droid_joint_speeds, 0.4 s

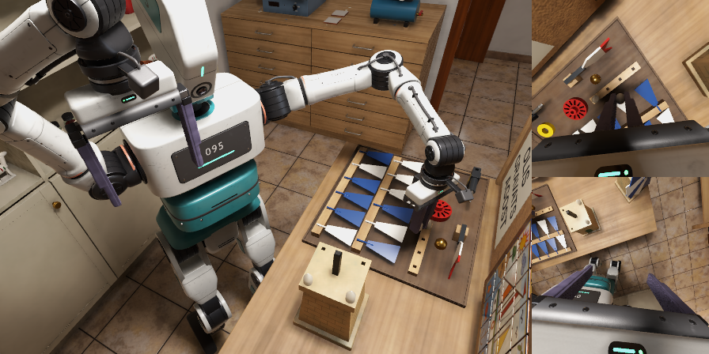R joints 166 23 -124 73 -27 115 -137, 331 -171 516, 0 0 -100, 0 -100 0, 128. L joints 115 60 -121 90 102 -81 22, 485 390 110, 1 0 -100, -7 -100 0, 18. Torso joints 377. Base. Camera 776 -234 888, -62 36 -69, 56 82 -8

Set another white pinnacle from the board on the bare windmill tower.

[0.00, -0.01, 0.00, -0.01, 0.00, 0.01, 0.00, 0.00, 0.24, -0.29, 0.11, 0.41, 0.20, -0.13, 0.70, 1.00, -0.003, 0.000, 0.000, 0.000]
